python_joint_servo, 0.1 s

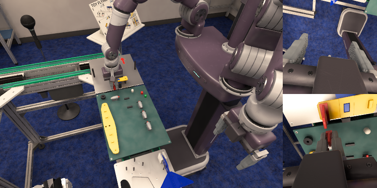R joints -6 47 24 87 1 20 94, 468 -148 990, 1 0 -100, -100 -1 -1, 13. L joints 48 -2 18 121 0 43 -48, 252 399 1234, 0 0 -100, 0 -100 0, 94. Torso joints 907. Base. Camera 563 522 1685, -23 -62 -75, -95 32 3
right.servo_j([-0.097, 0.825, 0.426, 1.527, 0.009, 0.356, 1.649])
right.gripper.move(0.013)
left.servo_j([0.833, -0.029, 0.309, 2.106, 0.000, 0.757, -0.833])
left.gripper.move(0.094)
torso.move(0.907)
base.move(0.000, 0.000, 0.000)

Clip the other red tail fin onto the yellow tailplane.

right.servo_j([-0.091, 0.809, 0.428, 1.539, 0.008, 0.368, 1.478])
right.gripper.move(0.009)
